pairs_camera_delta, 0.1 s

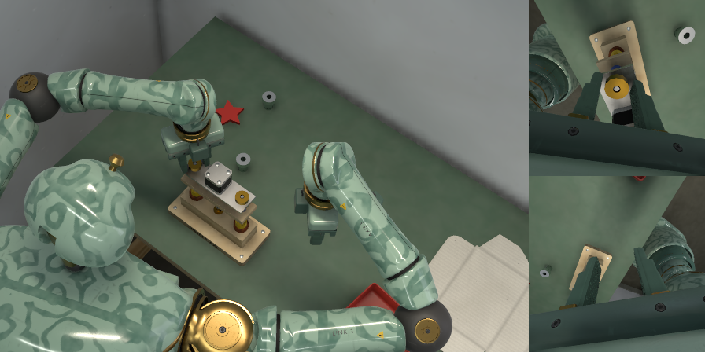R 92 90 1450, -5 50 86, 1 86 -50, 42. L -139 -27 1612, -4 50 86, 93 -29 21, 35. Base. Camera 1578, 4 -50 -86

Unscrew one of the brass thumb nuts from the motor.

R: position x=+0 y=+0 z=+0 | L: position x=+1 y=+1 z=+0 rotation rx=-1.0 ry=+15.1 rz=+26.4 | base forward=+0 left=+0 turn_left=+0.0
